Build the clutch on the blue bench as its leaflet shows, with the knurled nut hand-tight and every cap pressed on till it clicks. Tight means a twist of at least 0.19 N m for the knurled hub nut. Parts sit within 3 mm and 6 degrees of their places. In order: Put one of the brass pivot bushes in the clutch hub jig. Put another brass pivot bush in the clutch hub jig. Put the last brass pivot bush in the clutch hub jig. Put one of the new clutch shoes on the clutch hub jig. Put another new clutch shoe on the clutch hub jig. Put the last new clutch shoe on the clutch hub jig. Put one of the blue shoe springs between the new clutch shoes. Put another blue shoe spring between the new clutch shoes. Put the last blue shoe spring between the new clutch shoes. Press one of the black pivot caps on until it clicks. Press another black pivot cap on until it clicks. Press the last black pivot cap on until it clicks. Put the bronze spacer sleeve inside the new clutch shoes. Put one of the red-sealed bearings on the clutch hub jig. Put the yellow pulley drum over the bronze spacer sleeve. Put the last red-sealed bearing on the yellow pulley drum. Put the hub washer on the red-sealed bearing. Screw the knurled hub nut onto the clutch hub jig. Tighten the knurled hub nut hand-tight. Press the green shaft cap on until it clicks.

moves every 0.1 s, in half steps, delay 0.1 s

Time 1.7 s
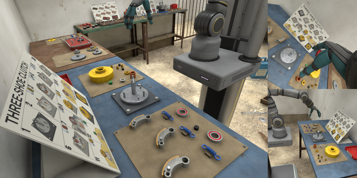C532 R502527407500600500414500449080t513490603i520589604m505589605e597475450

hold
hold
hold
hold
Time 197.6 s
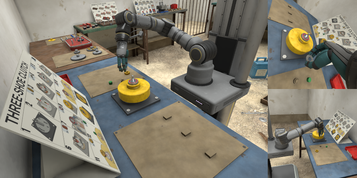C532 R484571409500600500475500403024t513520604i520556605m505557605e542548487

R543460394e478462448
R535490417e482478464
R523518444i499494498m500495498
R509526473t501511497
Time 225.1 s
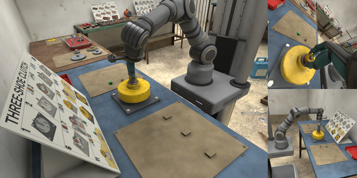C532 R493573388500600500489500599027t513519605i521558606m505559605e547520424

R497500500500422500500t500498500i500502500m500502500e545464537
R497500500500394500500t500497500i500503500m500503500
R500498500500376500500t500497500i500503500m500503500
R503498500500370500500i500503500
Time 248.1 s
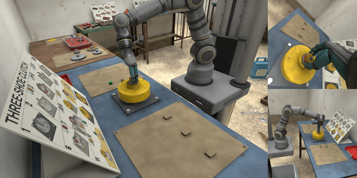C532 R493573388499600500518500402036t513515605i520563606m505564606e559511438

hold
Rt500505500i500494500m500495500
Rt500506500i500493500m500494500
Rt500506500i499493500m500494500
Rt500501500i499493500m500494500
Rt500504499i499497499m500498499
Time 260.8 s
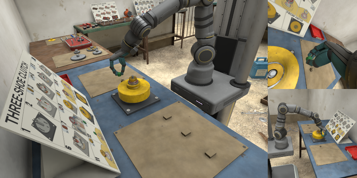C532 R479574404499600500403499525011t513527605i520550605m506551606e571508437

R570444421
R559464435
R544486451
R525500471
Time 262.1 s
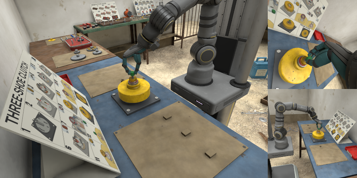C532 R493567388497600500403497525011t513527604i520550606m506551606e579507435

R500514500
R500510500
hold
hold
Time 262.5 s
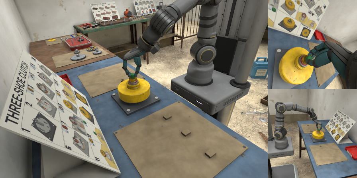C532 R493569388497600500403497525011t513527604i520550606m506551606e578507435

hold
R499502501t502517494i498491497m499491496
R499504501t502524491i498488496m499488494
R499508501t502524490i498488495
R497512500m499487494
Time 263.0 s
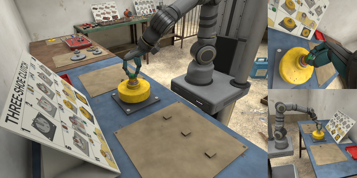C532 R493569388497600500403497525010t514528604i520549605m506550605e578507435

R497514500
R499516501
R499516501
R499516501
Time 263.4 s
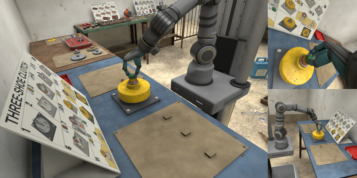C532 R493570388496600500403496525009t513528604i521548605m505550605e578507435

R499510501
R499504501501500499500
R499498501
R499496501
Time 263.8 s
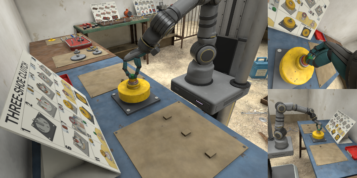C532 R493570388496600500403496525009t513528604i521548605m505550605e578507435

R499496501
Rt503521492i497491497m499489495
Rt502517494i498493498m499490496
hold
R499498501m500491496
Rt501513496i498494498m500493497
Rt500505499i499498499m500498499
R499500501t500499500i500501500m500501500
Ri500501500m500501500
R499498501t500499500i500502500m500502500
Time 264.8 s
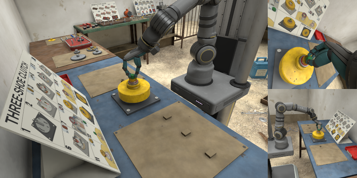C532 R493570388496600500403496525012t514526605i521550606m505551606e578507435

R499494501t500498500i500503500m500502500
R499486501t500495500i500507500m500506500
R501470501t500492499i500508499m500507499
R507454504t499495500i499506500
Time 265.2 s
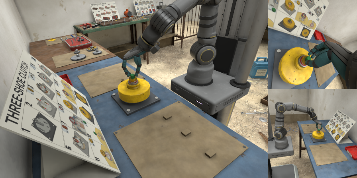C532 R493568388496600500403496525020t513522605i521555606m505555606e578507435

R516442510500492500500
R527438518501482499500e565502498
R540436527500470497500t500501500
R553436534501462496500
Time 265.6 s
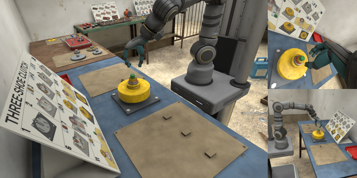C532 R498557391497600500401497516028t513518605i520560606m505560605e589508435

R560436535500458497500
R563438538501458496500
R556446534501462496500
R546454530501468496500
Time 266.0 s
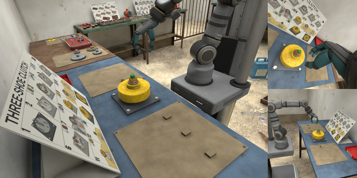C532 R508547396498600500400498494028t513519605i520560606m505560605e601510438

R527472518500478497500
R512486508500490497500
hold
R499500501
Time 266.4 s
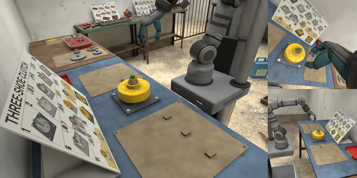C532 R513542399500600500402500481028t513519605i520560606m505560605e606512443

hold
hold
hold
hold
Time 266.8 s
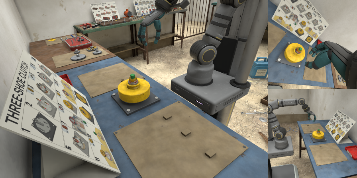C532 R513542399500600500402500482028t513519605i520560606m505560605e606512443

R497500500
hold
hold
hold
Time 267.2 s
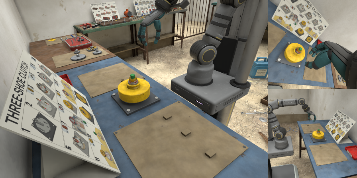C532 R513542399500600500402500482028t513519605i520560606m505560605e606512443

done
